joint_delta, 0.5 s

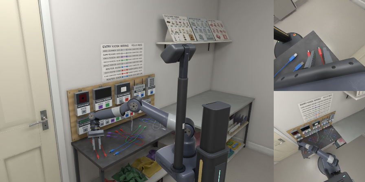R joints -47 72 34 30 92 -129, 377 510 70, -56 13 -82, 15 99 5, 28. Torso joints 442. Base. Camera -828 842 820, 85 -46 -27, -48 -88 0

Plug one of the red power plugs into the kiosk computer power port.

R491548432474552489500 B500500500
